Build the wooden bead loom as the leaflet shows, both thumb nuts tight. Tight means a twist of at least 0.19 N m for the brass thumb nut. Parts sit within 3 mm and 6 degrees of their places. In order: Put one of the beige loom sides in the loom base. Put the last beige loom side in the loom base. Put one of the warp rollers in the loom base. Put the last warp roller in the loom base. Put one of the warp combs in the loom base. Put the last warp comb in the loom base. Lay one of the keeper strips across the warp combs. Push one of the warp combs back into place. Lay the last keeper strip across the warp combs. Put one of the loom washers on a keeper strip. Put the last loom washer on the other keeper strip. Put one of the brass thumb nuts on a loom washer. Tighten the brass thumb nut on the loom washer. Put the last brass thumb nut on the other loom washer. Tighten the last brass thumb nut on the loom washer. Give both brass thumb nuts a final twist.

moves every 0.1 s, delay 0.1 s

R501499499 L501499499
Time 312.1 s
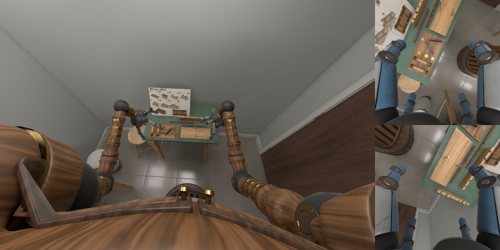C560 R553717377492599514533489594195t500390679i609500679m500609679r391500679e569672265 L427710373534593513587474458195t500610679i610500679m500390679r390500679e397667262

hold
Re501502503 L501498498e498502503
R501499498e501506504 Le497505503
Re502509505 Le495508505
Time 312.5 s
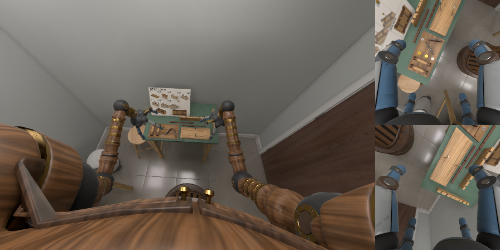C560 R553716376492599514533489594195t500390679i609500679m500609679r391500679e569672266 L427708373534593514587474458195t500610679i610500679m500390679r390500679e396667262

Re502511506 Le494510506
Re502513507 Le493511507
Re502515508 Le492513507
Re503516509 L501498499e492514508
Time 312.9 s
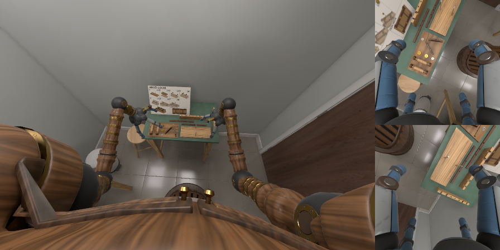C560 R553709376492599514533489594195t500390679i609500679m500609679r391500679e570672267 L427702373534593514587474458195t500610679i610500679m500390679r390500679e394666264

Re503516510 Le492514508
R501499499e503516510 Le491514508
Re503516510 Le491514509
Re503516511 Le492514509
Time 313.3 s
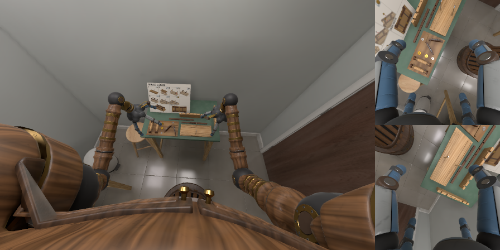C560 R553700376492599514533489594195t500390679i609500679m500609679r391500679e571671270 L427693373534593514587474458195t500610679i610500679m500390679r390500679e391663266

Re503514510 L501499499e492513509
Re503512509 L501500499e493511508
R501500499e502510508 Le494509507
Re502508507 Le495507506
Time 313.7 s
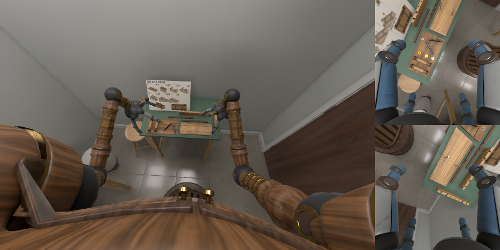C560 R553693376492599514533489594195t500390679i609500679m500609679r391500679e571669273 L427685373534593514587474458195t500610679i610500679m500390679r390500679e388661269

R501500499 L501500498
Re501503504 Le497502503
hold
hold
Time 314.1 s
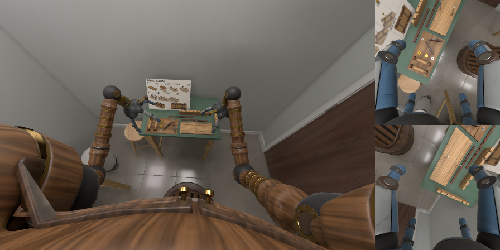C560 R553690377492599514533489594195t500390679i609500679m500609679r391500679e572669275 L427683373534593513587474458195t500610679i610500679m500390679r390500679e387661270

hold
hold
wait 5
Re501503504 Le498502504
hold
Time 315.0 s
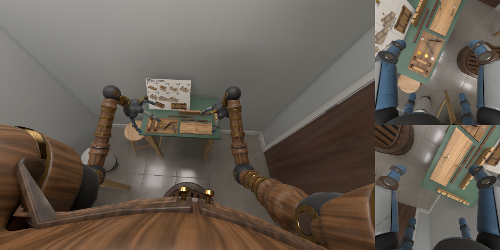C560 R553690377492599514533489594195t500390679i609500679m500609679r391500679e572669275 L427683373534593513587474458195t500610679i610500679m500390679r390500679e387661270

R501498499e507503505 L501498499e497503505
Re515501506 Le497503505
R501499499e519501506
Re520500507 Le497503504
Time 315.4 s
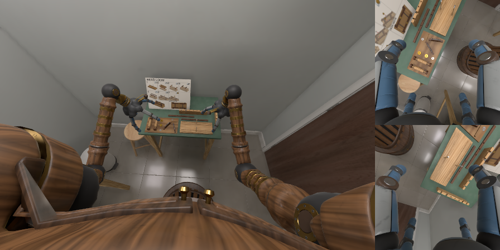C560 R553687377493599514533489594195t500390679i609500679m500609679r391500679e577668276 L427680373534593514587474458195t500610679i610500679m500390679r390500679e386660271

Re520500507 Le496504505
Re520500508 Le496504505
Re520500508 Le496504506
Re520500508 Le496505506
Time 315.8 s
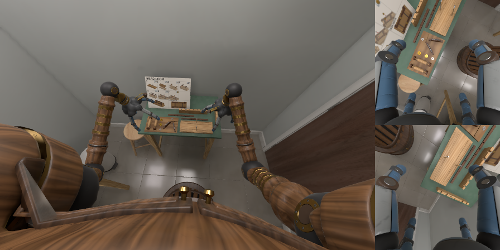C560 R553684377493599514533489594195t500390679i609500679m500609679r391500679e585665279 L427677373534593514587474458195t500610679i610500679m500390679r390500679e385659272

Re519501508 Le496505506
Re518500509 Le495505506
Re518500509 Le495506507
Re518500510 Le496506507
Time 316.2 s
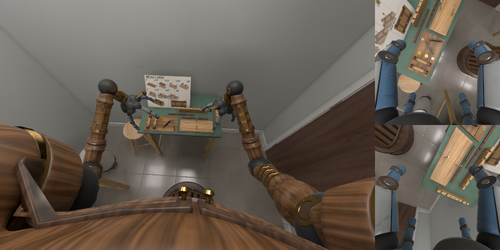C560 R553681377493599514533489594195t500390679i609500679m500609679r391500679e591662281 L427673373534593514587474458195t500610679i610500679m500390679r390500679e383657274

Re518500510 Le495506508
Re517500510 Le495506508
Re516500510 Le495507508
Re515500510 Le495507508
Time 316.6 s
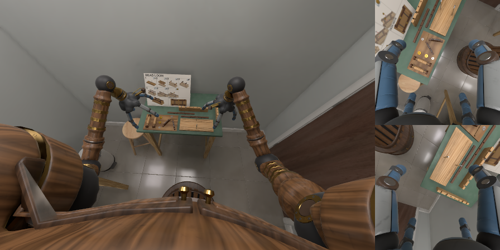C560 R553675377493599514533489594195t500390679i609500679m500609679r391500679e600657286 L427667373534593514587474458195t500610679i610500679m500390679r390500679e381656276

Re515500510 Le495507508
Re515500510 Le495507509
Re514500510 Le495507509
Re513500510 Le494507509
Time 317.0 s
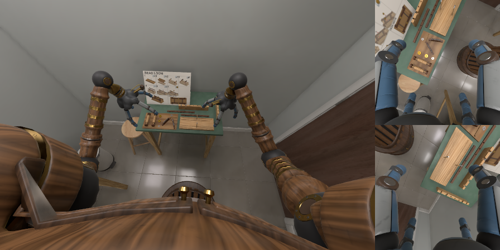C560 R553669377493599514533489594195t500390679i609500679m500609679r391500679e606651290 L427662373534593513587474458195t500610679i610500679m500390679r390500679e379653279

Re512501510 Le494506509
Re512500510 Le495507509
Re512500510 Le495507509
Re511500510 Le495507510
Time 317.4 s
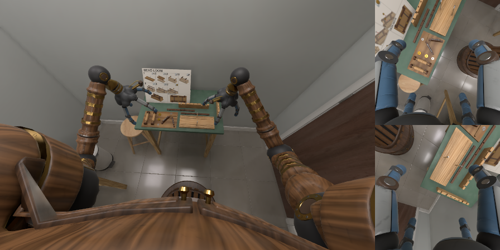C560 R553662377493599514533489594195t500390679i609500679m500609679r391500679e612645294 L427655373534593514587474458195t500610679i610500679m500390679r390500679e376650282

Re511501510 Le495507510
Re510501509 Le495506510
Re509500509 Le495506510
Re509500509 Le495506510
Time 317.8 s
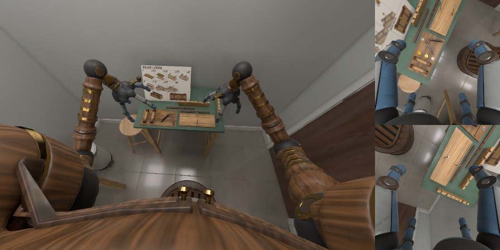C560 R553656376492599514533489594195t500390679i609500679m500609679r391500679e616639298 L427648373534593514587474458195t500610679i610500679m500390679r390500679e374647286

Re508501509 Le494506510
Re508501508 Le493505509
Re508500508 Le493503509
Re507500508 Le492503509
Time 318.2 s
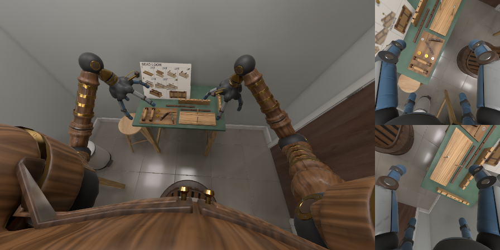C560 R553650376492599514533489594195t500390679i609500679m500609679r391500679e619633300 L427642373534593514587474458195t500610679i610500679m500390679r390500679e372642288

Re507501508 Le492503509
R501500498e506501507 Le493503508
Re506501507 Le494502508
Re505501507 Le494502508
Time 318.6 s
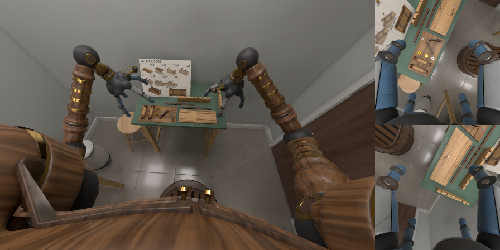C560 R553642376492599514533489594195t500390679i609500679m500609679r391500679e623626304 L427635373534593514587474458195t500610679i610500679m500390679r390500679e368637292

Re505501507 Le494502508
Re504500507 Le495502508
Re504500506 Le495502507
Re504501506 Le495502507
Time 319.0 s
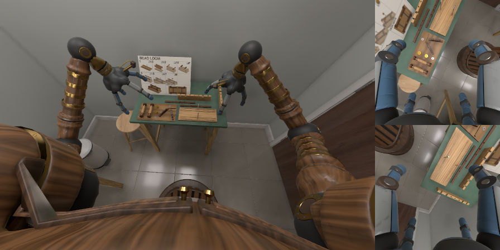C560 R553636376492599514533489594195t500390679i609500679m500609679r391500679e625620307 L427629373534593514587474458195t500610679i610500679m500390679r390500679e365632295

Re503501506 Le496502507
Re503501505 Le496502507
Re503500505 Le496502507
Re503501505 Le497502507
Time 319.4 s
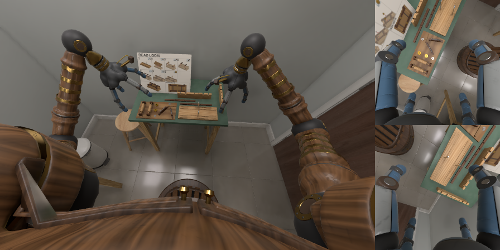C560 R553630376492599514533489594195t500390679i609500679m500609679r391500679e627615309 L427623373534593514587474458195t500610679i610500679m500390679r390500679e362627297

Re502501505 Le497502506
Re502501504 Le497502505
R501500499e502501504 Le497501505
Re502501504 Le498501505
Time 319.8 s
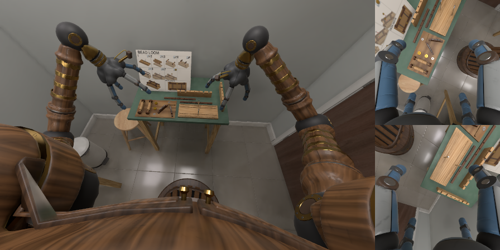C560 R553625376492599514533489594195t500390679i609500679m500609679r391500679e628610311 L427618373534593514587474458195t500610679i610500679m500390679r390500679e361623299

Re501501503 Le498502505
Re501501503 Le498501505
hold
Re501500503 Le499501504
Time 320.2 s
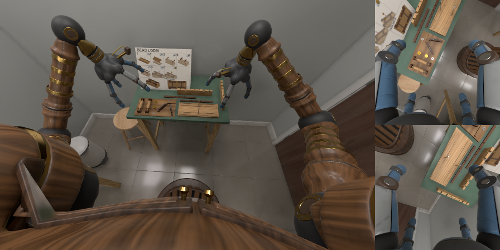C560 R553622376492599514533489594195t500390679i609500679m500609679r391500679e628607312 L426614373534593514587474458195t500610679i610500679m500390679r390500679e360620300

hold
Re501501502 Le499502504
hold
Re500501502 Le500501504
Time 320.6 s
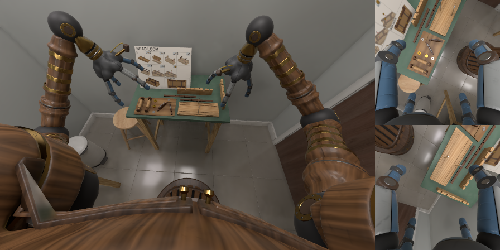C560 R553619376492599514533489594195t500390679i609500679m500609679r391500679e629604313 L427612373534593514587474458195t500610679i610500679m500390679r390500679e359618301

hold
Re500501502 Le500501503
hold
L501500498
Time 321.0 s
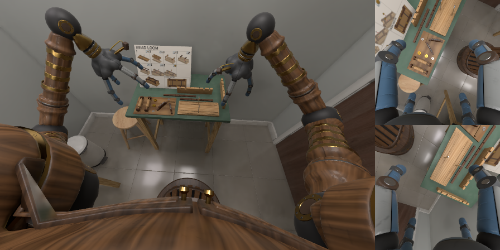C560 R553617376492599514533489594195t500390679i609500679m500609679r391500679e629603313 L426610373534593514587474458195t500610679i610500679m500390679r390500679e358616302

hold
hold
L501499499
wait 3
B505500500
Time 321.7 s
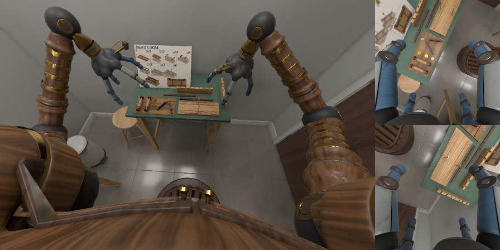C560 R553617376492599514533489594195t500390679i609500679m500609679r391500679e629603313 L426610373534593513587474458195t500610679i610500679m500390679r390500679e358616302

B515500500
B525500500
B533500500
B537500500
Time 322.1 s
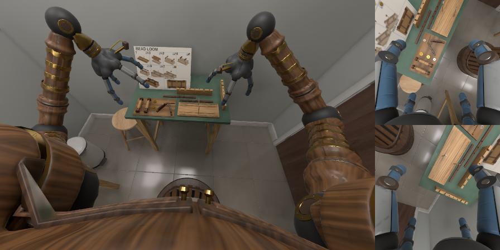C560 R553617377492599514533489594195t500390679i609500679m500609679r391500679e629603317 L427610374534593514587474458195t500610679i610500679m500390679r390500679e359616306

B537500500
B532500500
B524500500
B513500500
